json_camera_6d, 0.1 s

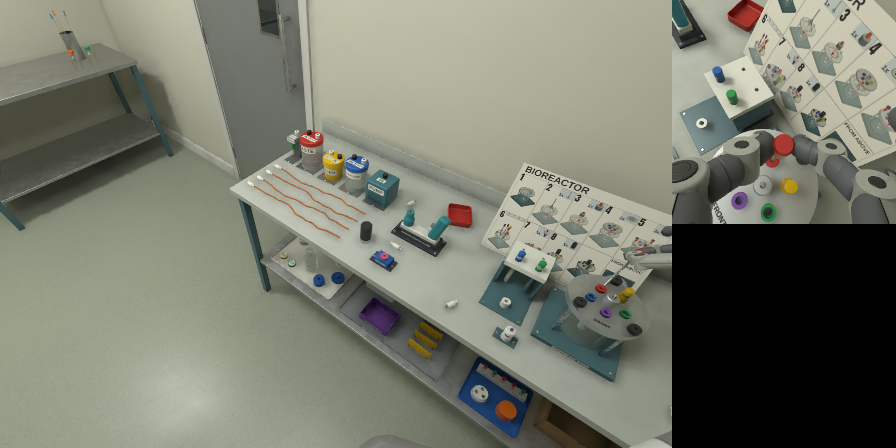R 685 67 741, -11 6 99, 96 -25 12, 10, tips 0 -19 174, 30 95 176, 0 15 176, -30 95 176. Base. Camera 879, 0 -70 -71
{"arm": {"position": [0.685, 0.067, 0.741], "rotation": [-0.257, -0.966, 0.029, 0.960, -0.252, 0.122], "gripper": 0.010, "thumb": [0.000, -0.019, 0.174], "index": [0.030, 0.095, 0.176], "middle": [0.000, 0.015, 0.176], "ring": [-0.030, 0.095, 0.176]}, "base": [0.000, 0.000, 0.000]}

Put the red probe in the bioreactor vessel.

{"arm": {"position": [0.684, 0.072, 0.749], "rotation": [-0.257, -0.965, 0.046, 0.960, -0.250, 0.126], "gripper": 0.000, "thumb": [0.000, 0.011, 0.158], "index": [0.030, 0.094, 0.176], "middle": [0.000, -0.029, 0.148], "ring": [-0.030, 0.094, 0.176]}, "base": [0.000, 0.000, 0.000]}
